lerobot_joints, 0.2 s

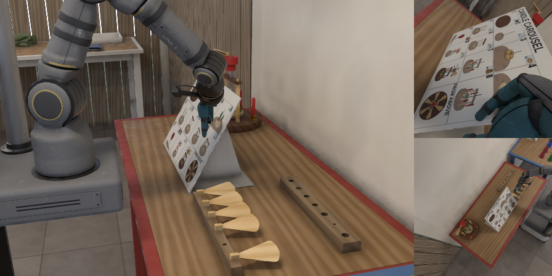R joints 19 15 20 122 48 45 -104, 406 112 195, -7 4 -100, 33 94 1, 11, tips 12 23 105, 13 55 105, 6 37 62. Torso joints 594. Base. Camera 152 -1037 594, 21 92 -34, 97 -23 -2
{"j1.pos": 19.2, "j2.pos": 14.9, "j3.pos": 20.5, "j4.pos": 122.1, "j5.pos": 47.9, "j6.pos": 44.9, "j7.pos": -104.3, "grip.pos": 14, "thumb_x.pos": 12.4, "thumb_y.pos": 22.8, "thumb_z.pos": 104.5, "index_x.pos": 12.7, "index_y.pos": 55.5, "index_z.pos": 105.3, "middle_x.pos": 5.6, "middle_y.pos": 37.1, "middle_z.pos": 61.8, "t1.pos": 594.5, "forward.pos": 0.0, "left.pos": 0.0, "turn_left.pos": 0.0}

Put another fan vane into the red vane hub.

{"j1.pos": 22.8, "j2.pos": 23.5, "j3.pos": 19.6, "j4.pos": 122.7, "j5.pos": 45.2, "j6.pos": 44.6, "j7.pos": -121.5, "grip.pos": 13, "thumb_x.pos": 12.1, "thumb_y.pos": 22.3, "thumb_z.pos": 104.5, "index_x.pos": 12.1, "index_y.pos": 55.7, "index_z.pos": 105.2, "middle_x.pos": 5.6, "middle_y.pos": 37.4, "middle_z.pos": 61.7, "t1.pos": 594.4, "forward.pos": -0.1, "left.pos": -0.2, "turn_left.pos": 0.0}
